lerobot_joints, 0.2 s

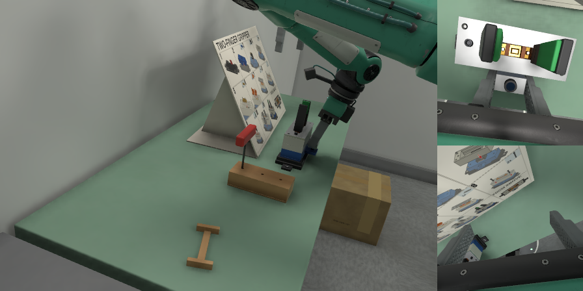R joints 95 27 -83 83 -86 100 -124, 658 -126 1029, 0 0 -100, 0 -100 0, 110. L joints 104 20 -117 130 72 -75 132, 420 69 860, 26 10 -96, 34 -94 0, 39. Torso joints 580. Camera 27 927 1217, 58 -71 -41, -74 -67 12
{"right_j1.pos": 95.4, "right_j2.pos": 27.4, "right_j3.pos": -83.3, "right_j4.pos": 82.6, "right_j5.pos": -86.3, "right_j6.pos": 99.7, "right_j7.pos": -124.3, "right_grip.pos": 100, "left_j1.pos": 103.8, "left_j2.pos": 20.3, "left_j3.pos": -117.4, "left_j4.pos": 130.0, "left_j5.pos": 72.2, "left_j6.pos": -75.3, "left_j7.pos": 132.2, "left_grip.pos": 35, "t1.pos": 579.8}

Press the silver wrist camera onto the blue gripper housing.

{"right_j1.pos": 95.4, "right_j2.pos": 27.4, "right_j3.pos": -83.3, "right_j4.pos": 82.6, "right_j5.pos": -86.3, "right_j6.pos": 99.7, "right_j7.pos": -124.3, "right_grip.pos": 100, "left_j1.pos": 103.6, "left_j2.pos": 20.2, "left_j3.pos": -117.5, "left_j4.pos": 130.0, "left_j5.pos": 72.1, "left_j6.pos": -75.4, "left_j7.pos": 132.6, "left_grip.pos": 0, "t1.pos": 579.8}
